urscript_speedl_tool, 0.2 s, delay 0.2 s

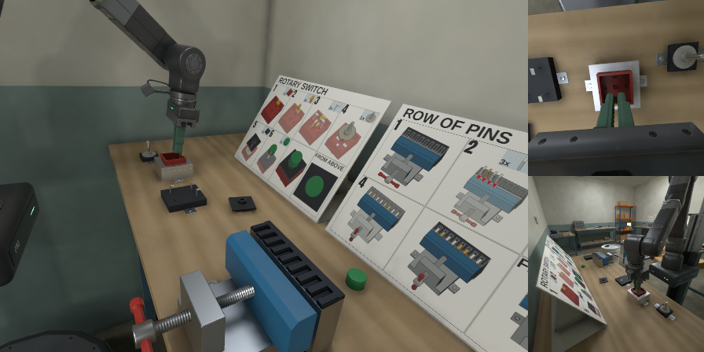R -216 277 737, -12 99 -7, -51 0 86, 5. Camera 351, 3 42 91, 100 -8 0

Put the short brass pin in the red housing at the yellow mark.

speedl(in_tool([-0.001, 0.000, 0.010, 0.00, 0.00, 0.00]), a=5)
rq_move(255)
